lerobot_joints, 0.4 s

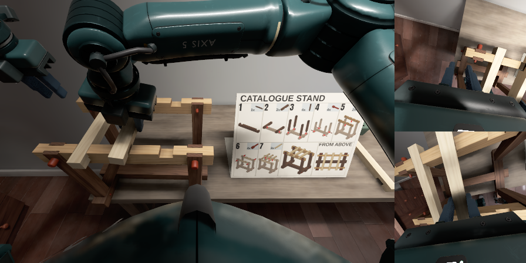R joints 105 -4 -88 96 -92 82 105, 366 149 1095, 26 19 -95, -4 -98 -21, 28. L joints 101 72 -79 110 91 -96 38, 445 350 1127, 26 -1 -97, 0 -100 0, 26. Torso joints 431. Base. Head 0 48. Camera 108 0 1357, 67 0 -74, 0 -100 0
{"right_j1.pos": 105.4, "right_j2.pos": -3.7, "right_j3.pos": -87.6, "right_j4.pos": 96.4, "right_j5.pos": -91.7, "right_j6.pos": 81.5, "right_j7.pos": 105.4, "right_grip.pos": 25, "left_j1.pos": 100.7, "left_j2.pos": 72.2, "left_j3.pos": -79.4, "left_j4.pos": 110.3, "left_j5.pos": 91.2, "left_j6.pos": -96.3, "left_j7.pos": 37.9, "left_grip.pos": 24, "t1.pos": 430.6, "forward.pos": 0.0, "left.pos": 0.0, "turn_left.pos": 0.0, "pan.pos": -0.1, "tilt.pos": 47.9}

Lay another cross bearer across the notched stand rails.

{"right_j1.pos": 105.3, "right_j2.pos": -3.4, "right_j3.pos": -87.7, "right_j4.pos": 96.0, "right_j5.pos": -91.7, "right_j6.pos": 81.6, "right_j7.pos": 104.9, "right_grip.pos": 0, "left_j1.pos": 100.7, "left_j2.pos": 72.3, "left_j3.pos": -79.4, "left_j4.pos": 110.3, "left_j5.pos": 91.2, "left_j6.pos": -96.3, "left_j7.pos": 37.9, "left_grip.pos": 24, "t1.pos": 430.6, "forward.pos": 0.0, "left.pos": -0.3, "turn_left.pos": 0.0, "pan.pos": -0.2, "tilt.pos": 47.8}
